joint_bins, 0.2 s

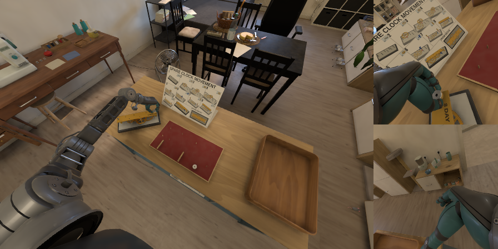R joints -56 11 68 144 54 -58 86, 254 -553 292, 78 25 -57, 9 -95 -29, 96, tips 15 -12 123, 21 106 124, 4 106 125, -13 107 122. L joints 4 50 5 78 73 -61 -42, 514 541 92, 0 0 -100, -91 40 0, 18, tips 15 -30 124, 24 -62 125, 6 -63 124, -10 -42 56. Torso joints 417. Base. Head 36 59. Camera 215 40 786, 42 31 -85, 59 -81 0

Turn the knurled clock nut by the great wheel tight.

128 128 128 128 128 128 128 255 128 128 128 128 128 128 128 128 128 128 128 128 169 128 104 84 153 84 41 9 128 128 128 128 128 128 128 128 128 128 128 128 128 128 128 128 128 128
